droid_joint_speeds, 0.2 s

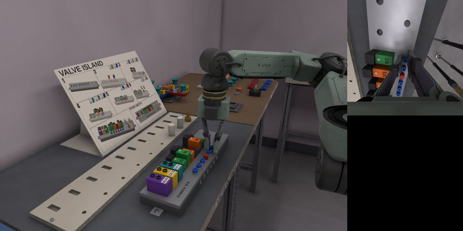R joints 88 106 -69 128 -64 96 125, 547 -114 52, 0 0 -100, -98 -17 0, 11. Torso joints 575. Base. Camera 333 535 425, 43 -82 -38, -89 -46 -2

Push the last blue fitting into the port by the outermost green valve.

[0.00, 0.01, 0.01, -0.01, 0.01, 0.01, -0.01, 0.78, 0.002, 0.000, 0.000, 0.00]
